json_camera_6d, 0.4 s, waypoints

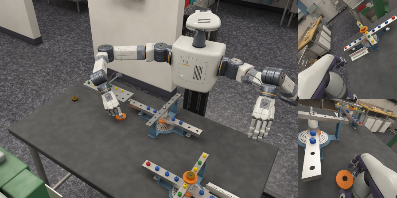R -153 77 1441, 31 69 65, 31 58 -76, 43, tips 15 7 119, 15 86 119, 6 44 75, -10 40 66, -21 39 60. L 429 118 1099, -2 79 61, 41 -55 72, 96, tips 15 12 123, 21 -106 124, 4 -106 125, -13 -107 122, -28 -104 102. Base. Camera 971, 2 -79 -61
{"right": {"position": [-0.153, 0.077, 1.441], "rotation": [0.899, -0.437, 0.030, 0.306, 0.577, -0.757], "gripper": 0.043, "thumb": [0.015, 0.007, 0.119], "index": [0.015, 0.086, 0.119], "middle": [0.006, 0.044, 0.075], "ring": [-0.010, 0.040, 0.066], "little": [-0.021, 0.039, 0.060]}, "left": {"position": [0.429, 0.118, 1.099], "rotation": [-0.912, -0.263, 0.316, 0.411, -0.553, 0.725], "gripper": 0.096, "thumb": [0.015, 0.012, 0.123], "index": [0.021, -0.106, 0.124], "middle": [0.004, -0.106, 0.125], "ring": [-0.013, -0.107, 0.122], "little": [-0.028, -0.104, 0.102]}, "base": [0.000, 0.000, 0.000]}

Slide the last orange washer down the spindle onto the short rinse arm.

{"right": {"position": [-0.153, 0.092, 1.449], "rotation": [0.895, -0.445, 0.039, 0.319, 0.575, -0.753], "gripper": 0.042, "thumb": [0.014, 0.007, 0.119], "index": [0.015, 0.087, 0.119], "middle": [0.007, 0.044, 0.075], "ring": [-0.010, 0.040, 0.067], "little": [-0.022, 0.039, 0.060]}, "left": {"position": [0.429, 0.117, 1.099], "rotation": [-0.912, -0.263, 0.316, 0.411, -0.553, 0.725], "gripper": 0.096, "thumb": [0.015, 0.012, 0.123], "index": [0.021, -0.106, 0.124], "middle": [0.004, -0.106, 0.125], "ring": [-0.013, -0.107, 0.122], "little": [-0.028, -0.104, 0.102]}, "base": [0.000, -0.001, 0.000]}
